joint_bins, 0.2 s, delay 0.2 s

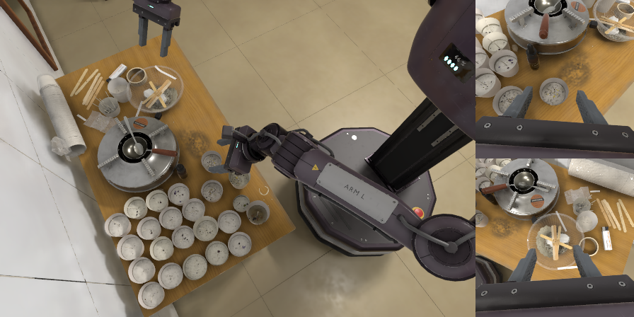R joints 97 83 -108 73 -54 21 -122, 526 -559 187, 45 23 -87, 46 -89 1, 60. L joints 62 -3 -95 69 -28 -34 -89, 517 -238 75, 47 -48 -74, -71 -70 0, 71. Torso joints 588. Camera 643 81 849, -20 -34 -92, -86 52 -1

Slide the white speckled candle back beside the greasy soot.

127 128 128 128 129 128 128 139 129 139 148 156 100 114 141 165 129
